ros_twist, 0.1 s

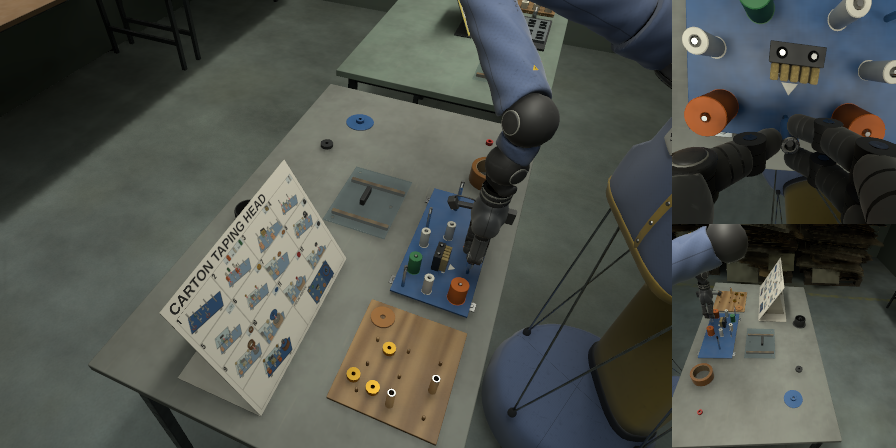R 503 55 96, 0 -5 -100, -27 -96 4, 2, tips 0 -13 176, 15 12 178, -15 11 178. Base. Camera 760 756 903, 5 -69 -73, -100 -8 0

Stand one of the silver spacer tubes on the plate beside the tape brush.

twist: {linear: {x: 0.003, y: 0.002, z: -0.068}, angular: {x: 0.00, y: 0.00, z: 0.00}}
gripper: {position: 0.000}
thumb: {thumb_x: 0.000, thumb_y: 0.000, thumb_z: 0.000}
index: {index_x: 0.000, index_y: 0.000, index_z: 0.000}
middle: {middle_x: 0.000, middle_y: 0.000, middle_z: 0.000}
cmd_vel: {linear: {x: 0.000, y: 0.000}, angular: {z: 0.00}}
